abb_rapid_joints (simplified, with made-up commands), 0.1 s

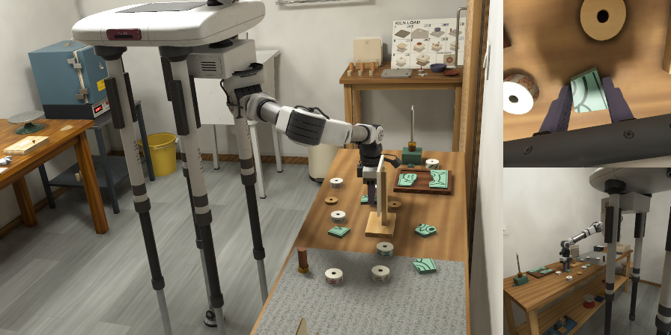R joints 40 93 -113 122 -100 69 69, 610 121 19, 0 -1 -100, 25 -97 1, 40. Torso joints 654. Base. Camera 1110 -1451 877, -47 78 -40, 87 48 -10
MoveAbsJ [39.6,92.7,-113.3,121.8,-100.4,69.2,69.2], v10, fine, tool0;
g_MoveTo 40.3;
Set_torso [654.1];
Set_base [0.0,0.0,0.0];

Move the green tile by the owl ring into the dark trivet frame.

MoveAbsJ [39.7,93.0,-112.9,122.0,-100.0,69.4,69.2], v20, fine, tool0;
g_MoveTo 30.4;
Set_base [-0.1,0.0,0.0];
